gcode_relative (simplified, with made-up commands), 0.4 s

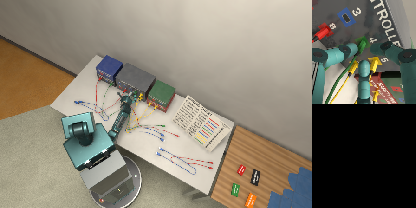R 405 -484 931, 42 -83 -37, -69 -55 46, 24, tips 0 -20 152, 17 10 152, -18 10 152. Base. Camera -364 -35 2449, 34 -33 -88, -58 -81 8

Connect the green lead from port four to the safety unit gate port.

G91 G1 X-11.1 Y19.4 Z19.8 A5.8 B3.0 C0.3 S24.8
